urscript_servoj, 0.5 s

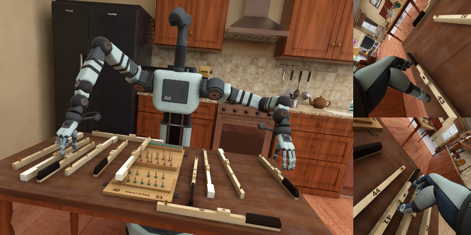R joints 132 26 -6 101 -3 7 -26, 552 -344 52, 0 0 -100, 100 -1 0, 39, tips 13 4 105, 13 73 105, 5 37 62, -8 33 55. L joints 142 107 50 106 67 15 -86, 405 505 70, 0 0 -100, -99 -12 0, 81, tips 13 10 103, 18 -89 104, 3 -89 105, -11 -90 102. Torso joints 685. Base. Camera 1284 152 410, -97 -11 -23, -13 99 10
servoj([2.3038, 0.4612, -0.1000, 1.7654, -0.0567, 0.1193, -0.4607]) # right
rq_move(132) # right
set_thumb([0.013, 0.004, 0.105]) # right
set_index([0.013, 0.073, 0.105]) # right
set_middle([0.005, 0.037, 0.062]) # right
set_ring([-0.008, 0.033, 0.055]) # right
servoj([2.4714, 1.8633, 0.8813, 1.8527, 1.1625, 0.2662, -1.4975]) # left
rq_move(0) # left
set_thumb([0.013, 0.010, 0.103]) # left
set_index([0.018, -0.089, 0.104]) # left
set_middle([0.003, -0.089, 0.105]) # left
set_ring([-0.011, -0.090, 0.102]) # left
set_torso([0.685])
set_base([0.000, 0.000, 0.0000])

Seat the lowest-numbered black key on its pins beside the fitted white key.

servoj([2.2525, 0.4656, -0.0913, 1.7481, -0.0691, 0.1501, -0.4674]) # right
rq_move(179) # right
set_thumb([0.013, 0.010, 0.105]) # right
set_index([0.013, 0.062, 0.105]) # right
